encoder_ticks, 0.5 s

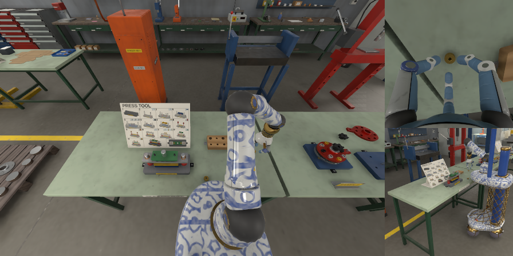R joints -5 52 -53 105 53 52 -115, 443 -254 902, 0 0 -100, 75 66 0, 38, tips 0 -27 147, 24 13 147, -24 13 147. Torso joints 583. Base. Head 0 50. Camera 17 151 1604, 65 0 -76, 0 -100 0
1990,2640,1441,3240,2649,2645,740,38,0,-27,147,24,13,147,-24,13,147,583,0,0,2048,2049,2614

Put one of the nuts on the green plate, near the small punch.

2009,2671,1482,3237,2681,2604,727,39,0,-27,147,23,13,146,-24,13,147,583,0,0,2048,2047,2614
